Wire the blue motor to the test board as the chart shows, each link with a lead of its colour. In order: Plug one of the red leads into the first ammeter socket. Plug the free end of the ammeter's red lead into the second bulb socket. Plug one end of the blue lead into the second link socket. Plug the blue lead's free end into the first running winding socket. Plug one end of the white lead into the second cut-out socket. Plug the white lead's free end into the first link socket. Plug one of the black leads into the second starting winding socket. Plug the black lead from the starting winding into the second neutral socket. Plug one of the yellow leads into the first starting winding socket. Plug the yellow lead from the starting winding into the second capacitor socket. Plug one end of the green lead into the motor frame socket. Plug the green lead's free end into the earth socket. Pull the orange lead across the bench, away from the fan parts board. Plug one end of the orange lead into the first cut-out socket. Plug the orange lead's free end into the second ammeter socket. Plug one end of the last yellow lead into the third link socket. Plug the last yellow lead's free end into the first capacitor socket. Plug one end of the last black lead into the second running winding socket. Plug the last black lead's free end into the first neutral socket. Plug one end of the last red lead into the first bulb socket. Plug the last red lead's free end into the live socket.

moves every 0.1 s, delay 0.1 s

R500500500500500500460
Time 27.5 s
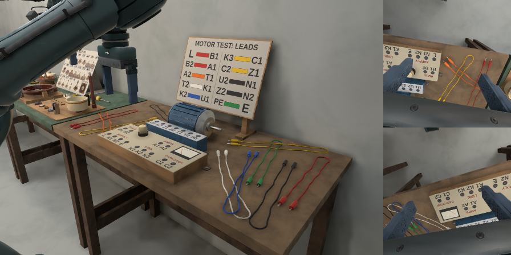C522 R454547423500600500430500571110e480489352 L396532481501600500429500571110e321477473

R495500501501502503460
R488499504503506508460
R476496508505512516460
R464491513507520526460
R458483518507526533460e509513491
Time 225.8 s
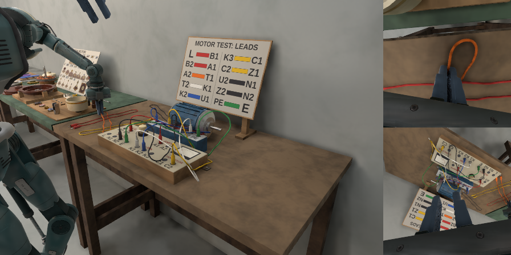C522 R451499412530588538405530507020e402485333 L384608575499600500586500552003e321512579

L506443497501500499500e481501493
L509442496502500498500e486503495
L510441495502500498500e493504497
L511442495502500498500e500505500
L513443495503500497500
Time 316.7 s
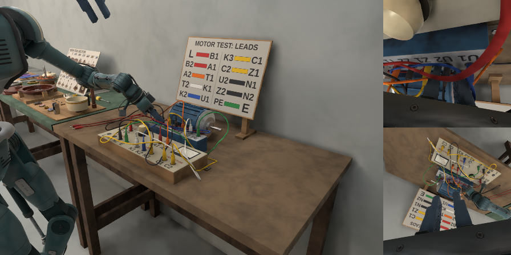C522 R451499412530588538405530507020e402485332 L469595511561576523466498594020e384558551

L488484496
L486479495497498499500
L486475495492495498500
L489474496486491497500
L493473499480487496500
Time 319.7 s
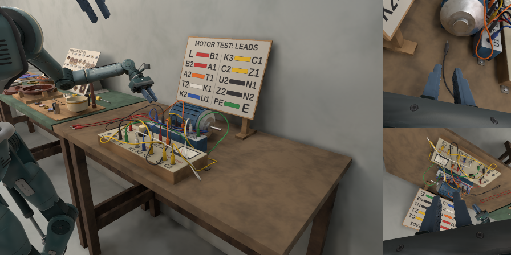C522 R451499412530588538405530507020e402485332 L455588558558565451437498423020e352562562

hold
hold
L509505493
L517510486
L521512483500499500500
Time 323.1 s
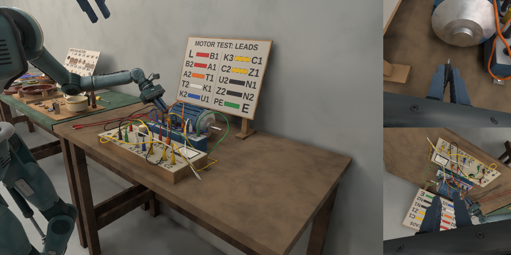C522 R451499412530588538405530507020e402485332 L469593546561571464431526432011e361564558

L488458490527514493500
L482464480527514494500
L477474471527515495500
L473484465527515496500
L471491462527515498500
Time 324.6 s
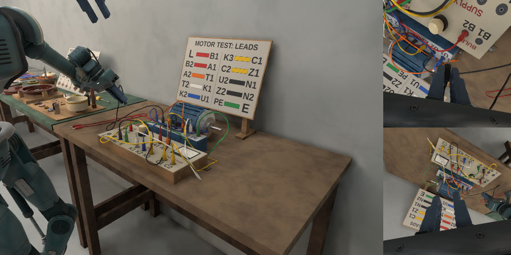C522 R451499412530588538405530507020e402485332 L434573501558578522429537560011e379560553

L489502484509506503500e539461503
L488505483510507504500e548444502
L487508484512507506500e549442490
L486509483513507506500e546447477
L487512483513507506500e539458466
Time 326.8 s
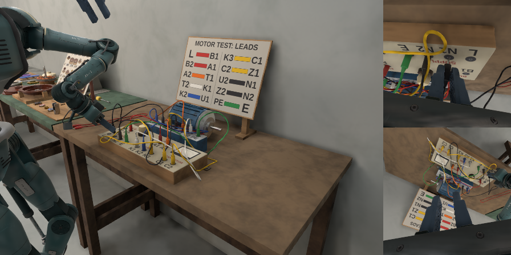C522 R451499412530588538405530507020e402485332 L427595486553575539443498582011e414528533

L500507500
L500509500
L500510500
L499511500
L500511500
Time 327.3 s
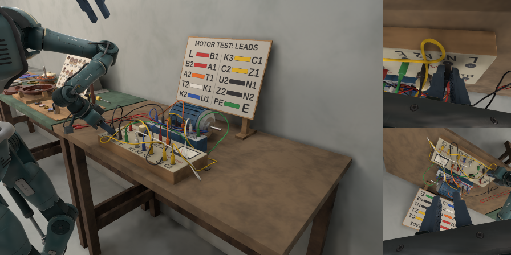C522 R451499412530588538405530507020e402485332 L427598486554574540443498582011e413530532

L500512500
L499513500
L499512500
L499508500
L499504500e500496503
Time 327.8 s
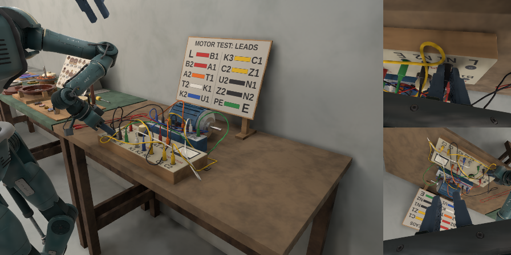C522 R450499412530587538405530507020e402485332 L427598486556572541442498582011e413532531

L499502499498501503500
L499500499
hold
hold
L499500499499500501510
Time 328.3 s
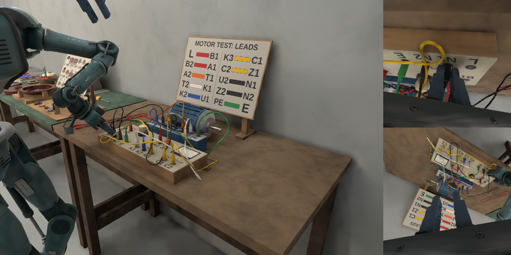C522 R451499412530588538405530507020e402485332 L427598486554574539443498582011e414530532

hold
hold
hold
L499498500
L495492497
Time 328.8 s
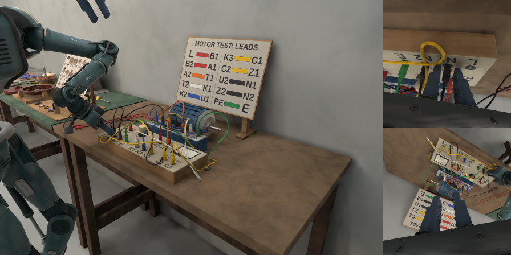C522 R451499412530588538405530507020e402485332 L427598486553575539443498582021e413530532

L491483494
L489467494e506484495
L491454501500500501500e505472502
L496451517497500506500e494462530
L498458534494500512500
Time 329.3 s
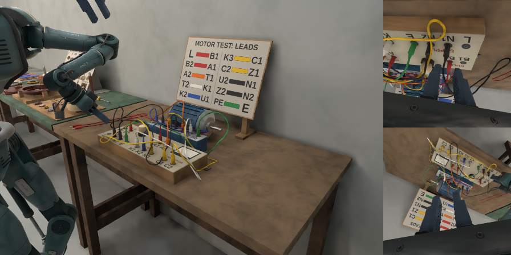C522 R451499412530588538405530507020e402485332 L423582485552576538443498582021e415523532

L491473546490500518500
L481486550488500522500
L473494550486500524500
L468497550485500525500
L465499550485500525500
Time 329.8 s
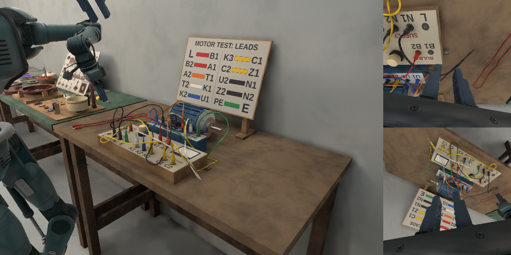C522 R451499412530588538405530507020e402485332 L413571510519597518445496583021e388510568

L461499549485500525500
L457499546485501525500
L455500543485501526500
L456512538484501526500
L458527533484501527500
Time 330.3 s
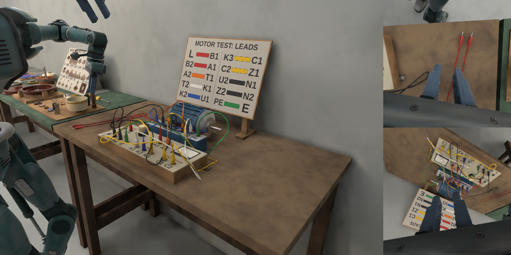C522 R451499412530588538405530507020e402485332 L390571534474596487447497585021e345511582

L467541524485501527500
L478549514485500525500
L486548507487500521500e538510499
L492541503490501515500e537512496
L497529501495501508500
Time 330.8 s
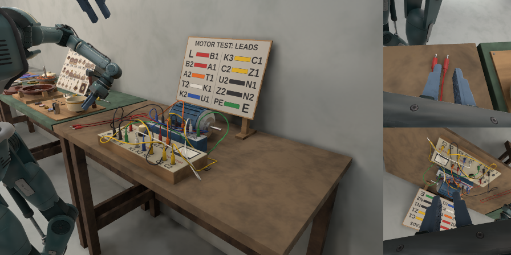C522 R451499412530588538405530507020e402485332 L376593542437568463448499586021e349515582

L498519499
L499508499
hold
L500500500
hold
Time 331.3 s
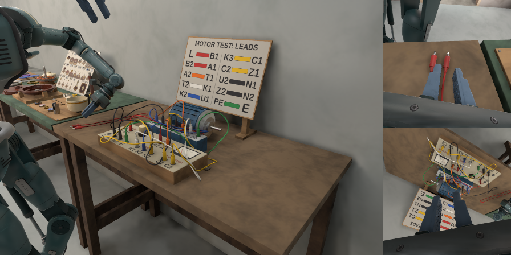C522 R451499412530588538405530507020e402485332 L375600542433564461449499586021e356519581

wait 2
L491501495500499500500
L482504491
L477512489500499501500
L479518489499498501500
L487518493
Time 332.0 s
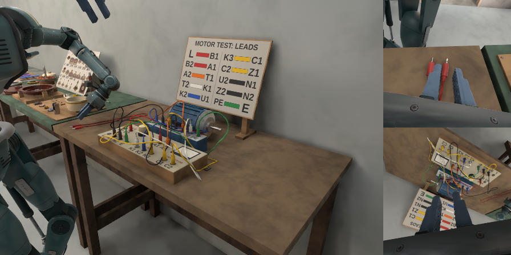C522 R451499412530588538405530507020e402485332 L369603539434563461448499585021e353519581

L496516498
L500512500
L500508500
L500504500
hold
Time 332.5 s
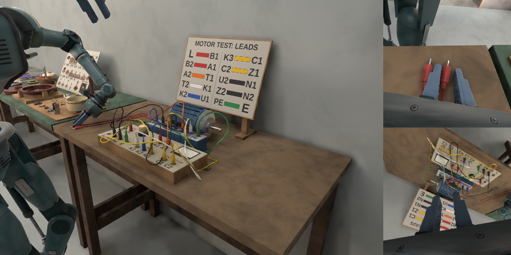C522 R451499412530588538405530507020e402485332 L366610537434563459447499585021e355522580

hold
hold
L500502500500500499479
hold
hold
hold
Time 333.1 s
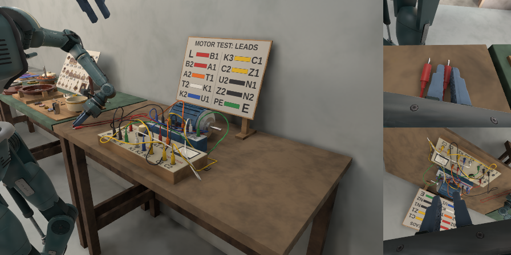C522 R451499412530588538405530507020e402485332 L366610538434563459447499585011e355521580

L501497498
L501488498
L502472500502500497500
L504456500506500492500
L507447498509500486500
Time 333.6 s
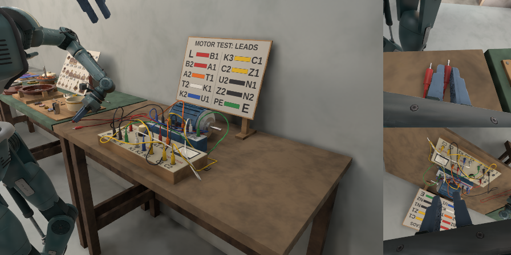C522 R451499412530588538405530507020e402485332 L367599537438569462447499585011e346516582

L511445497513500480500
L520447495516500477500
L530452492516500476500
L541463490516500475500
L551478488516499474500
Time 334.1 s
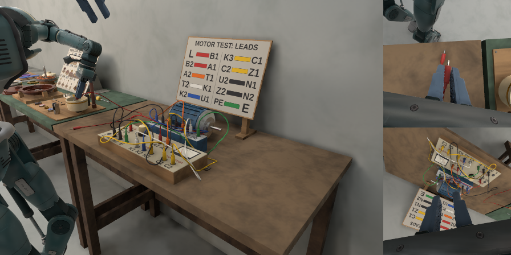C522 R451499412530588538405530507020e402485332 L378575535469594483446497584011e331511581

L557491485516499474500
L559499482516500474500e556500500
L557502478516500474500e565499494
L555502473516500474500e573501486
L551503467516500474500e580507474
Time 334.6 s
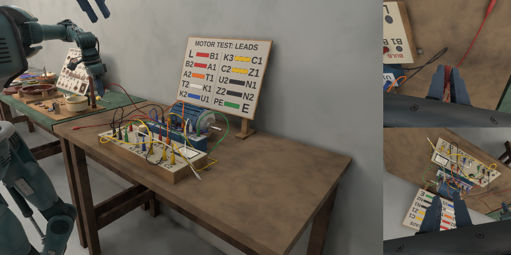C522 R451499412530588538405530507020e402484332 L408572526515598515444496583011e356511581

L546505461516500474500e585512461
L538515461513500476500e574520454
L530531468510500481500e555529455
L521540479507500488500e534530465
L511540490e515525479
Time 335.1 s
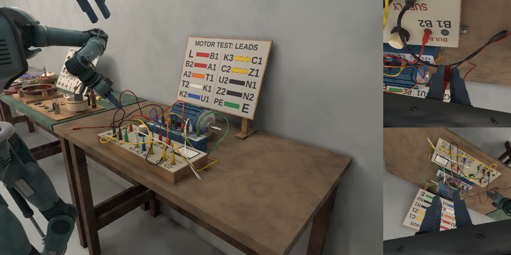C522 R451499412530588538405530507020e402485332 L430581508552577537443499582011e395519562

L505533497e504516492
L502522501
L500512501
hold
L500502500500500500500
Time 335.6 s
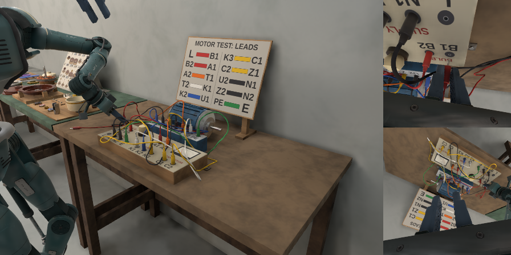C522 R451499412530588538405530507020e402485332 L432593506554575539443499582011e399528556

hold
hold
L499503500
L499505500501500500500
L500505500
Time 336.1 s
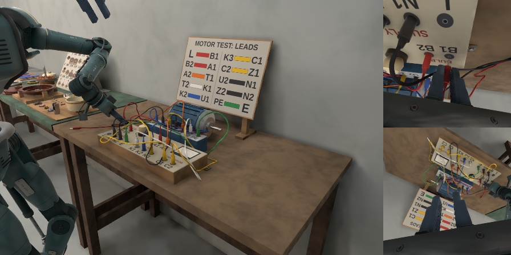C522 R451499412530588538405530507020e402485332 L432594506554575539443499582011e399528556

L501504500
L500505500
L500506500
L500507500
L500509500
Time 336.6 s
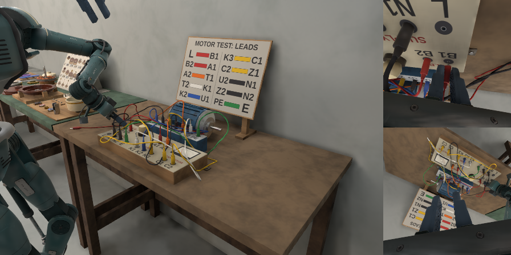C522 R451499412530588538405530507020e402485332 L432597506554574539443498582011e399530555

L500512500
L500512500
L500514500
L500516500
L499513500
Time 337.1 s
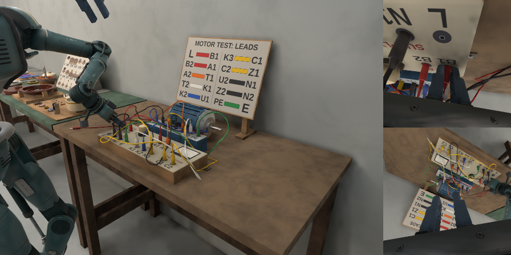C522 R450499412530587538405530507020e402485332 L432599506555573540442498582011e399532554

L499512500
L499508500
L499504500
L499502500e500495502
L499500500
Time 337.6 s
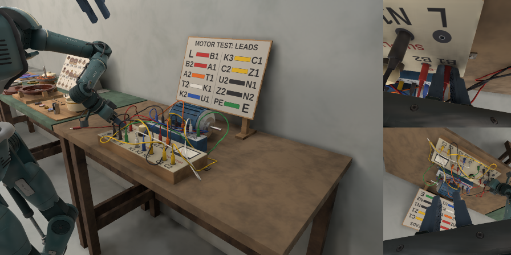C522 R451499412530588538405530507020e402485332 L432599506555574540443498582011e399532554

hold
hold
L499500499500500501510
L499500499500500501509
hold
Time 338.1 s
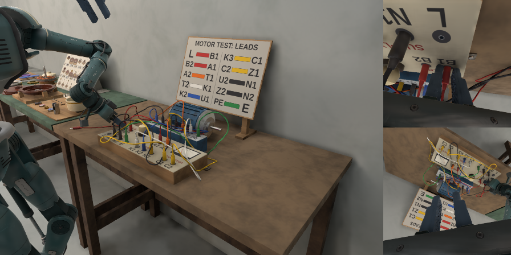C522 R451499412530588538405530507020e402485332 L432599506554574539443498582020e400531554

hold
L498497499
L495493497
L490484494
L485473490
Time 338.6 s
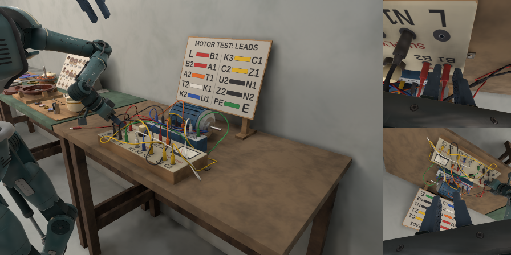C522 R451499412530588538405530507020e402485332 L430596505554575539443498582020e400531554

L485464490498500503500e505486500
L488459493495500508500e500478508
L489461504491500514500e485472524
L486468520487500521500
L483477532484499525500
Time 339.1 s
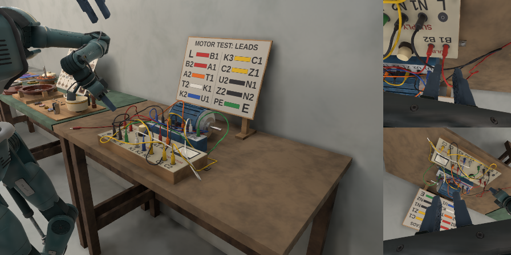C522 R451499412530588538405530507020e402485332 L423578504541586531443498582020e398522558

L480485537483499525500
L478492538484500525500
L478495539484500526500
L478498540483500526500
L478500540483500525500
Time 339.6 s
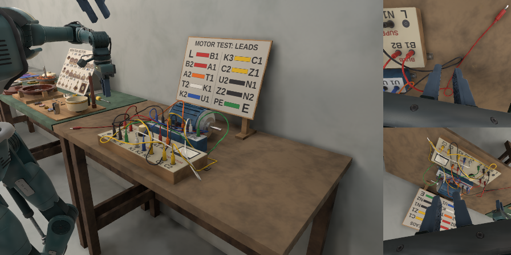C522 R451499412530588538405530507020e402485332 L412571524496600500444498582020e366513579

L477504539483500525500
L478509538483501525500
L479516534484501526500
L481523529484500526500
L485527521486500522500e518509496
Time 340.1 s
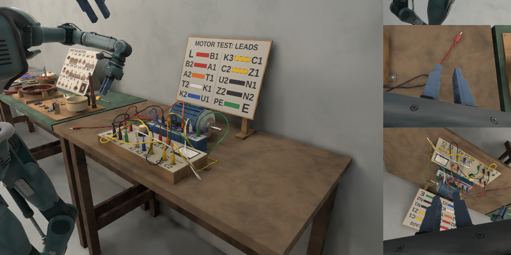C522 R451499412530588538405530507020e402485332 L399576544452582468444499583020e355514581

L490527512489501517500
L494522505494501511500
L496516501
L499508500
L500503500
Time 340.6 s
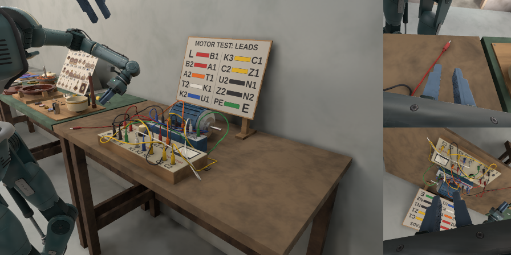C522 R451499412530588538405530507020e402485332 L395587548435563457444499583020e363520579

hold
L500500500500500500500
hold
L495503497500502500500
L485508490500506500500
L477511485500508500500
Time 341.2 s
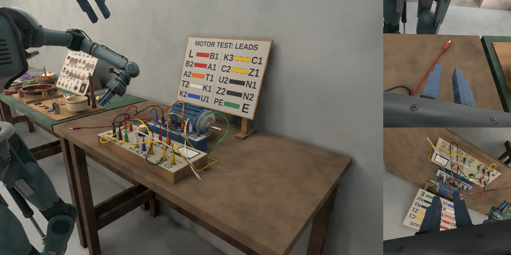C522 R451499412530588538405530507020e402485332 L392589546434564460448499585020e363520579

L475512484500509500500
L476514485500510500500
L477516484499510500500
L477517484499509500500
L477518484500509500500
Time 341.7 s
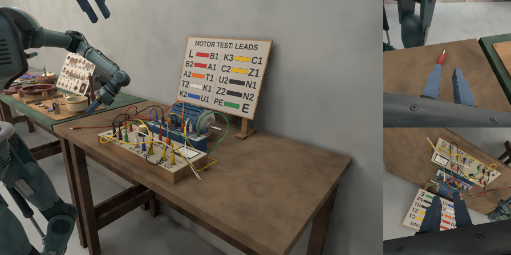C522 R451499412530588538405530507020e402485332 L380596538428563471462500593020e361522579

L476520484500509500500
L476522485500509500500
L482521488500507500500
L492517494
L498514499
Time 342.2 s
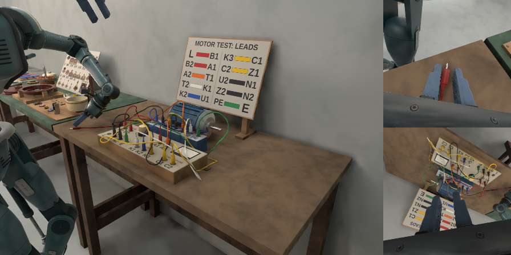C522 R451499412530588538405530507020e402485332 L369607531425563482477499597020e363527578

L500510501500500500500
L500506500e504500499
hold
L501502500
hold
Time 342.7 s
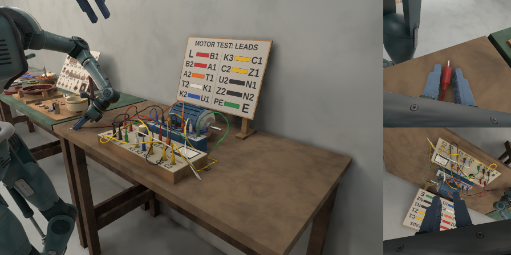C522 R451499412530588538405530507020e402485332 L369610531424563483477499597020e365529577

hold
L500502500500500499480
hold
hold
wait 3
L500497499
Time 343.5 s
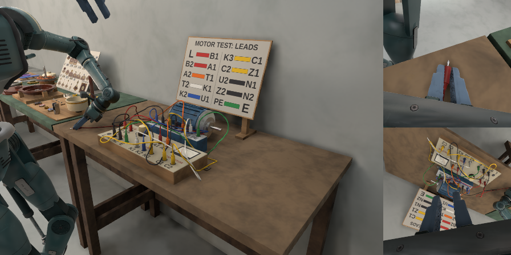C522 R451499412530588538405530507020e402485332 L369610531424563483477499597011e366529577

L500488500
L501471500501500497500
L503455500505499493500
L504445499509499488500
L507442499512499482500
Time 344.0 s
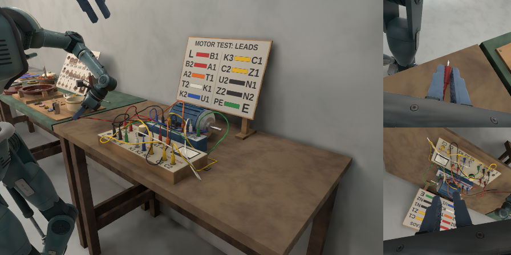C522 R451499412530588538405530507020e402485332 L370593530432572487476495597011e356520581

L512441499513498479500
L517442498514497478500
L527448496513497477500
L539457495513497476500
L549471492512496476500e534492496
